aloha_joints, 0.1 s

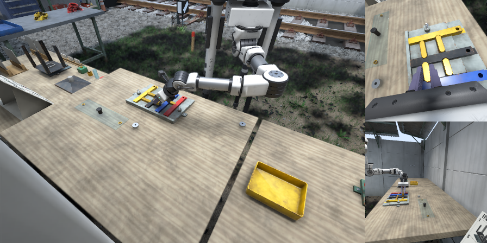R joints -14 90 94 114 75 47 25, 495 -442 55, -32 -60 -74, -88 47 0, 17. Torso joints 625. Base. Camera 1218 -251 615, -72 -6 -70, -8 100 0
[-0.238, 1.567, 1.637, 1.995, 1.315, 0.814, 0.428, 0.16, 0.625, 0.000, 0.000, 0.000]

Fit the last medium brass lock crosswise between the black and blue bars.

[-0.238, 1.560, 1.648, 1.994, 1.326, 0.807, 0.430, 0.00, 0.625, 0.000, 0.000, 0.000]
